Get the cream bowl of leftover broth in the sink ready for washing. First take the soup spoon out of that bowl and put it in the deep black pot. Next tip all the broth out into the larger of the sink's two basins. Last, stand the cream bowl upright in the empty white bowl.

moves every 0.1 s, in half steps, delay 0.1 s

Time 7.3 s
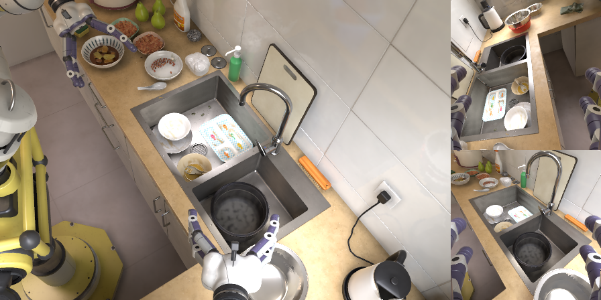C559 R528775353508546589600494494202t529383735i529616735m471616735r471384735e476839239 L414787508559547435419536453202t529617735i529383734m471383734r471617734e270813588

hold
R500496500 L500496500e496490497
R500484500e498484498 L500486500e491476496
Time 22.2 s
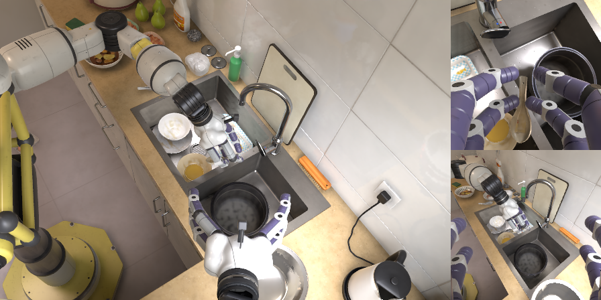C559 R528740353508546589600494494202t529383735i529616735m471616735r471384735e474802237 L537844447550586488506483402024t529525735i529475735m471476736r471511732e416788551

L546518409514476513500
R500500502 L543528407514476511500
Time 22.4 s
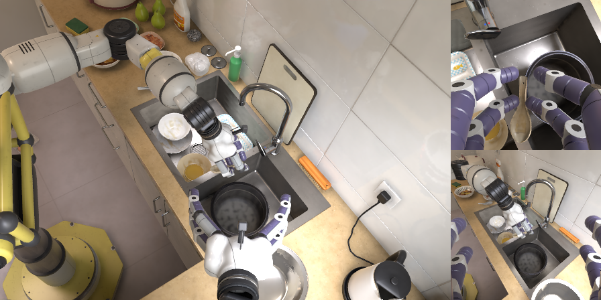C559 R528740353508546589600494494202t529383735i529616735m471616735r471384735e474802237 L542845439545589496516488402024t529525735i529475735m471476736r471511732e427784536

L541538404515478507500
L537548403513480505500
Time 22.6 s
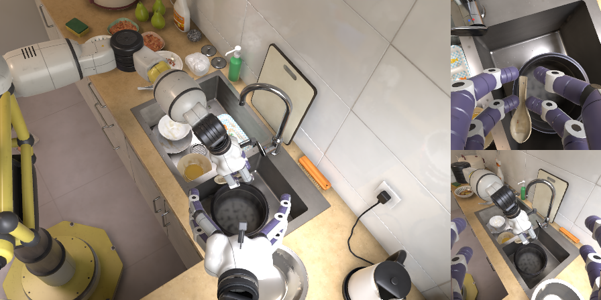C559 R528741353508546589600494494202t529383735i529616735m471616735r471384735e474802237 L546849429541591504524493403024t529525735i529475735m471476736r471511732e435782521

L530558410510482502500
L521560423507486497500
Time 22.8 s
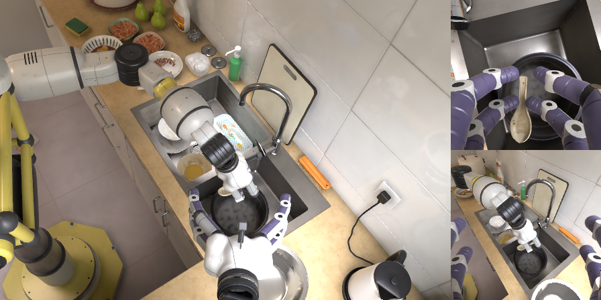C559 R528741353508546589600494494202t529383735i529616735m471616735r471384735e474802237 L550855418536593511533499406024t529525735i529475735m471476736r471511732e443783497

L512548447503492494500
L508528471501496494500
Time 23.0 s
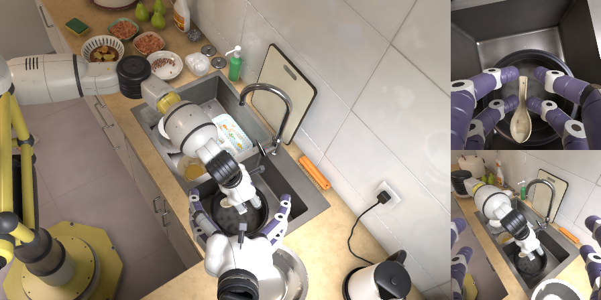C559 R528741353508546589600494494202t529383735i529616735m471616735r471384735e474802237 L551860412536592514536500407024t529525735i529475735m471476736r471511732e444784492

L502512488
hold
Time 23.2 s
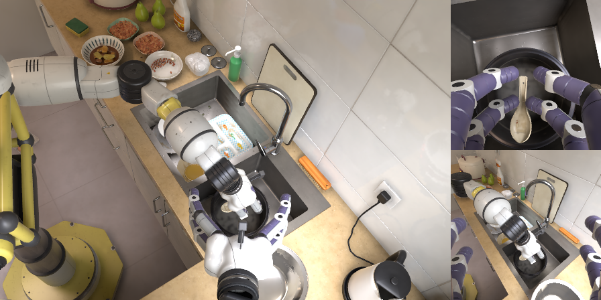C559 R528740353508545589600494494202t529383735i529616735m471616735r471384735e474802237 L552862410537592515538500407024t529525735i529475735m471476736r471511732e444785487

hold
hold
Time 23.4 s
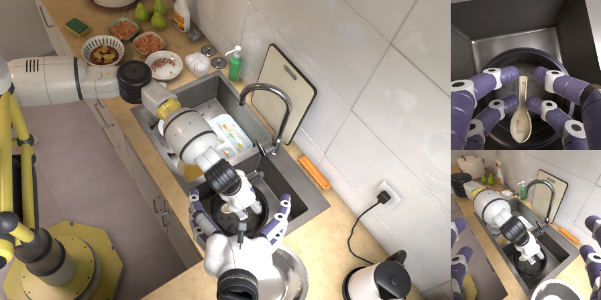C559 R528740353508545589600494494202t529383735i529616735m471616735r471384735e474802237 L552863410538591515537500407024t529525735i529475735m471476736r471511732e444786488

L500530500
L500560502
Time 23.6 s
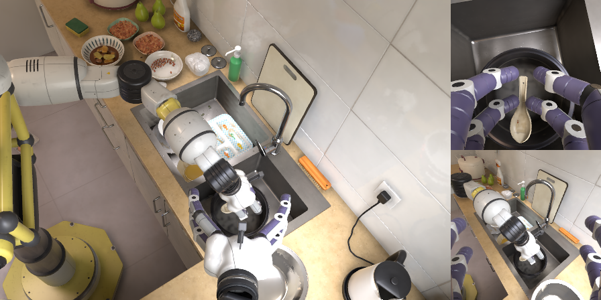C559 R528740353508545589600494494202t529383735i529616735m471616735r471384735e474802237 L552863410538591514537499407024t529525735i529475735m471476736r471511732e444786488

L501594504
L504604503
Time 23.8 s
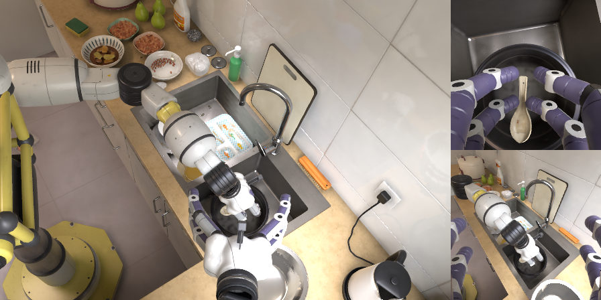C559 R528741353508545589600494494202t529383735i529616735m471616735r471384735e474802237 L552871410537592515537500407024t529525735i529475735m471476736r471511732e444789488

L502606502
L500596500
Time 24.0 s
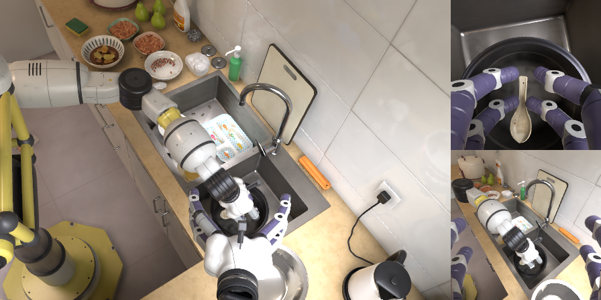C559 R528740353508545589600494494202t529383735i529616735m471616735r471384735e474802237 L553883411537592515537500407024t529525735i529475735m471476736r471511732e444795487

L502574502
L500556500
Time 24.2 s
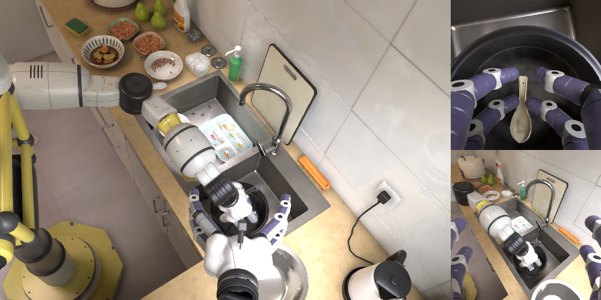C559 R528740353508545589600494494202t529383735i529616735m471616735r471384735e474802237 L553893411537592515537500407024t529525735i529475735m471476736r471511732e443800485

L502534500
L500528500
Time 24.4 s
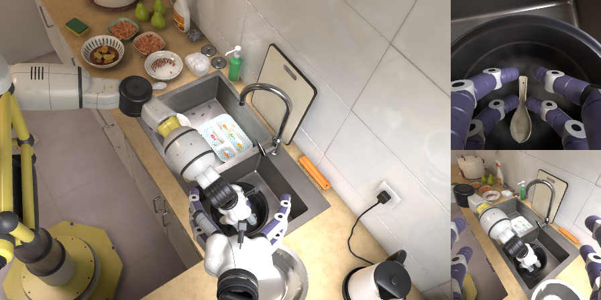C559 R528740353508545589600494494202t529383735i529616735m471616735r471384735e474802237 L553897411537592515537500407024t529525735i529475735m471476736r471511732e443803485

L500514500
hold
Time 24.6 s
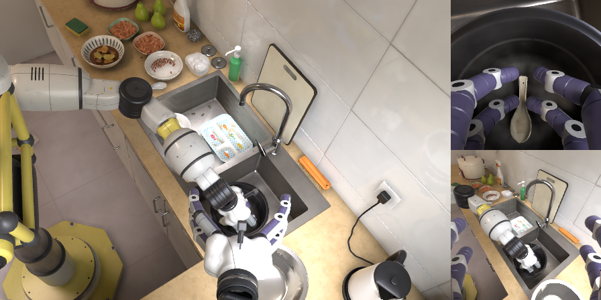C559 R528740353508545589600494494202t529383735i529616735m471616735r471384735e474802237 L553900411537592515537500407024t529525735i529475735m471476736r471511732e442805484

hold
L500500500
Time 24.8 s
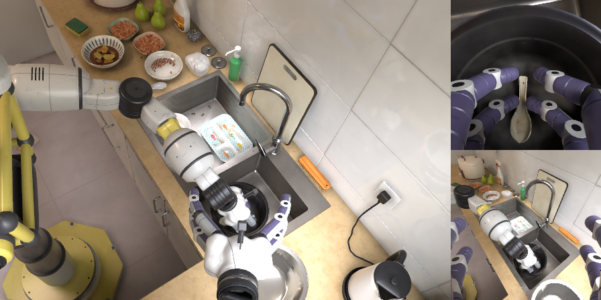C559 R528740353508545589600494494202t529383735i529616735m471616735r471384735e474802237 L553900411538591514537499407024t529525735i529475735m471476736r471511732e442805485

Lm500508497r500496499
L500500500m500503499r500499500
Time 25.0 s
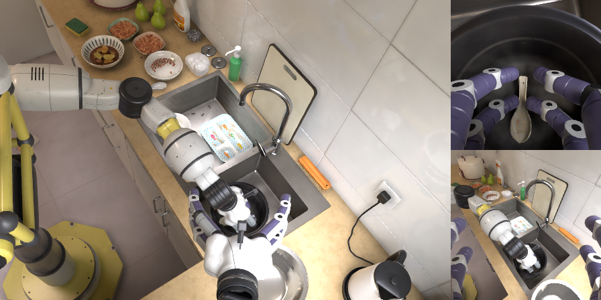C559 R528740353508545589600494494202t529383735i529616735m471616735r471384735e474802237 L553900411538591514537499407024t529525735i529475735m471476736r471512732e442805485

L500498500t500501500i500499500m500499500r500501500
L500496500t500504500i500496500m500496500r500502499
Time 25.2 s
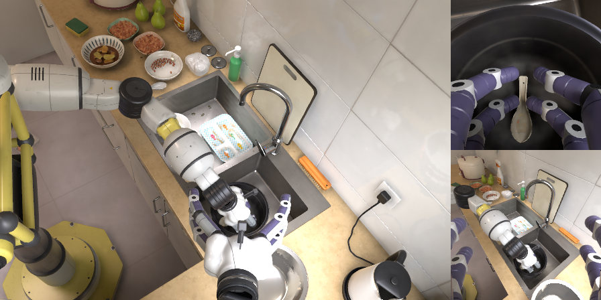C559 R528740353508545589600494494202t529383735i529616735m471616735r471384735e474802237 L553900411538591514537499407024t529525735i529475735m471476736r471513733e442805485

L500494500t500502500i500498500r500502499
L498476500
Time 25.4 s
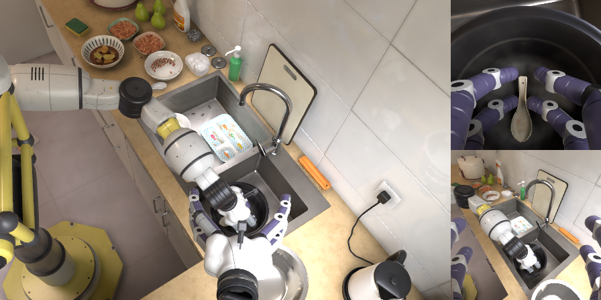C559 R528740353508545589600494494202t529383735i529616735m471616735r471384735e474802237 L553900411538591514537499407029t529527735i529473735m471474736r471514732e442805485

L498454500m500497499r500508501
L496420501m500499499r500510502
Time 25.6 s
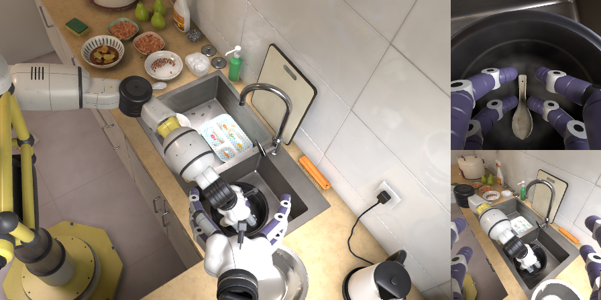C559 R528740353508545589600494494202t529383735i529616735m471616735r471384735e474802237 L553895411538591514537499407029t529527735i529473735m471472736r471516732e443802486

L491394502500502500500m500500499r500509502
L488370510500504498500m500501499r500506501e500440541
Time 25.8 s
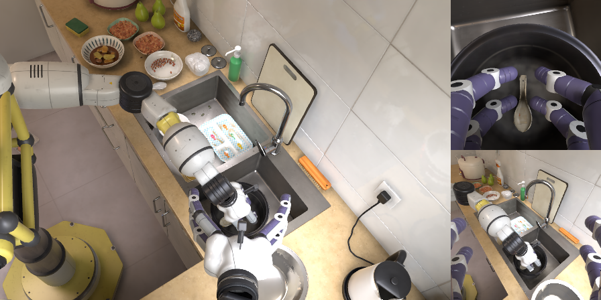C559 R528741353508545589600494494202t529383735i529616735m471616735r471384735e474802237 L552887411539591514537499407029t529527735i529473735m471471735r471522733e443800487

L480366518498504498500m500501499r500503501
L471374533499506496500m500501500r500502501
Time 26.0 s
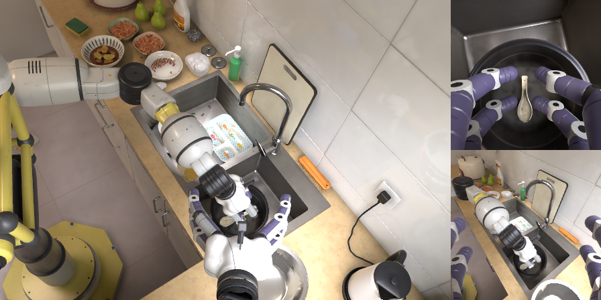C559 R528740353508545589600494494202t529383735i529616735m471616735r471384735e474802237 L550873412541590513535498406029t529527735i529473735m471472735r471525734e443793492

L462384550500510492500
L450416566498514487500
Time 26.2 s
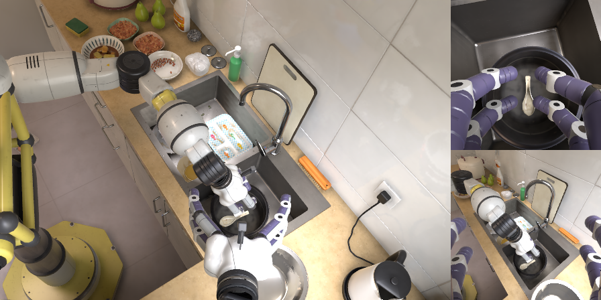C559 R528741353508545589600494494202t529383735i529616735m471616735r471384735e474802237 L547860416545589511532496405029t529527735i529473735m471472735r471526734e442787500

L441448580499516485500
L438474588496518487500
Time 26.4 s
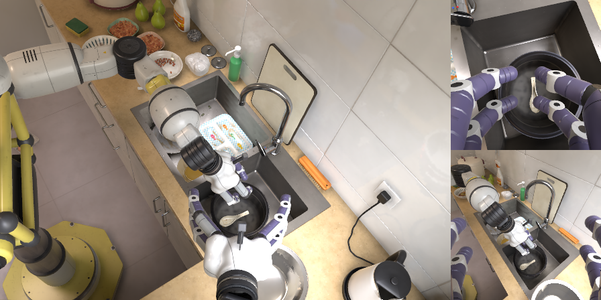C559 R528740353508545589600494494202t529383735i529616735m471616735r471384735e474802237 L542851423551586508526494404029t529527735i529473735m471473735r471527735e438782513

L435484591496518487500
L432494595494518489500
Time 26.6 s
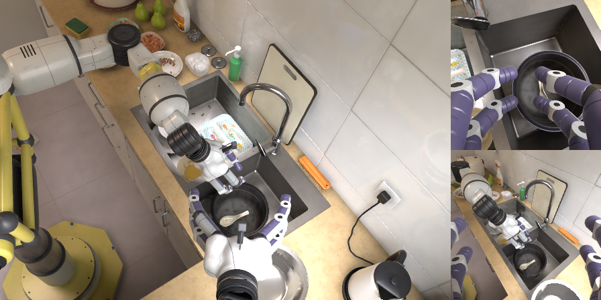C559 R528741353509545589600494493202t529383735i529616735m471616735r471384735e474803237 L535848432557582504519491402029t529527735i529473735m471473735r471527735e432782528

L432506595491520496500e401558631
L436514597487522504500e390564625
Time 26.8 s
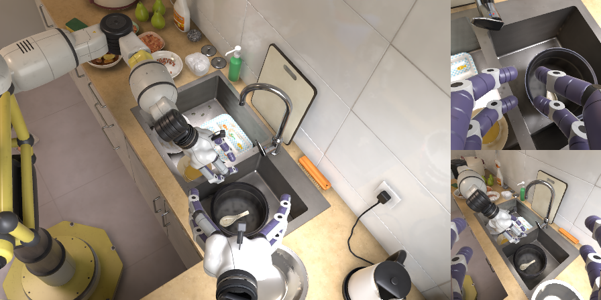C559 R528740353509545589600494494202t529383735i529616735m471616735r471384735e474803237 L528847442561579498511488401029t529527735i529473735m471473735r471527735e422784543

L441526603484524519500e392562605
L447534606482530537500e408576574
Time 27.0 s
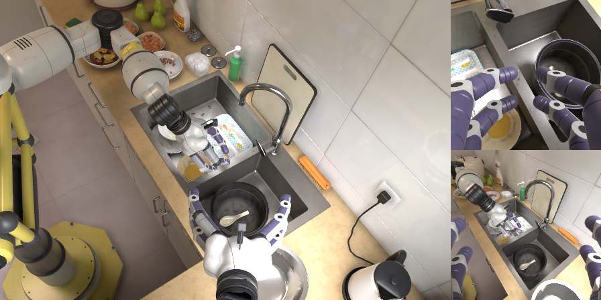C559 R528740353509545589600494494202t529383735i529616735m471616735r471384735e474803237 L520849454557581486501482402029t529527735i529473735m471473735r471527735e405794562

L452548611479534553500e435576542
L459560606478536561500e473548511
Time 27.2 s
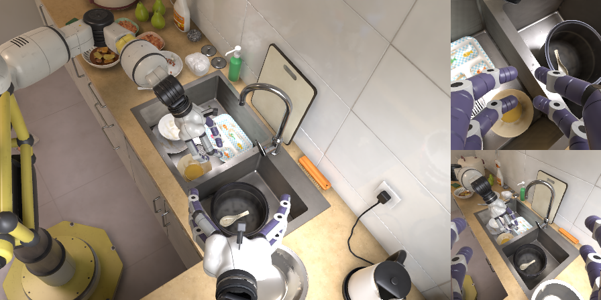C559 R528740353509545589600494494202t529383735i529616735m471616735r471384735e474802237 L514854465540588474493475403029t529527735i529473735m471473735r471527735e398802567

L464568599478534561500e504526491
L470582582479530555500e524530472
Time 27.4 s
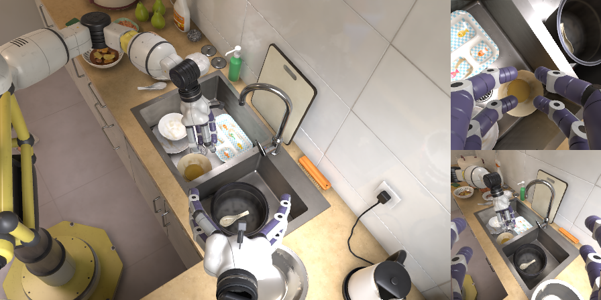C559 R528740353508545589600494494202t529383735i529616735m471616735r471384735e474802237 L510859473521591465487467406029t529527735i529473735m471473735r471526735e396804568

L476592560485524544500e529532465
L485582536493514527500
